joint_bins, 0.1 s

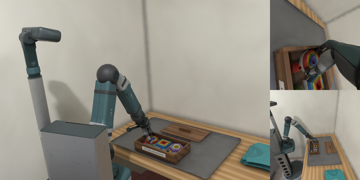R joints 7 13 135 -9 -31, 514 -61 46, 10 -32 -94, 96 29 0, 49, tips 15 2 124, 15 89 125, 7 44 66. Torso joints 542. Camera -779 -575 780, 87 40 -29, 39 -92 -8

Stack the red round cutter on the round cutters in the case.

128 128 129 128 128 93 128 126 128 128 131 127 128 128 128 128
